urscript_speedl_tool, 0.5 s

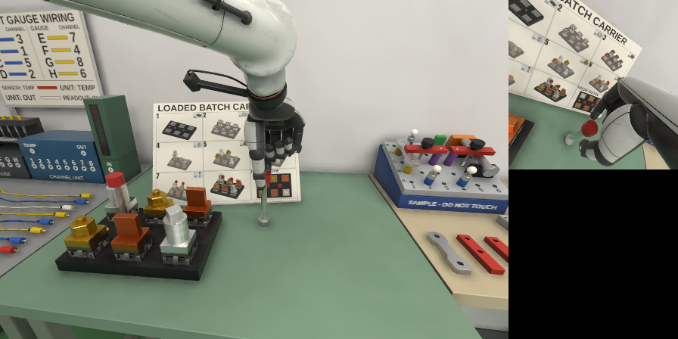R 20 224 492, 0 100 0, 26 0 96, 28, tips 21 32 177, 22 101 178, 9 61 105, -14 58 94, -31 56 84. Base. Camera 1180, 0 40 92, 100 1 0

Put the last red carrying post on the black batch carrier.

speedl(in_tool([0.000, 0.000, 0.000, 0.00, 0.00, 0.00]), a=5)
rq_move(225)
set_thumb([0.000, 0.011, 0.000])
set_index([0.000, -0.014, 0.000])
set_middle([0.000, 0.000, 0.000])
set_ring([0.000, 0.000, 0.000])
set_little([0.000, 0.000, 0.000])
set_base([0.000, 0.000, 0.000])
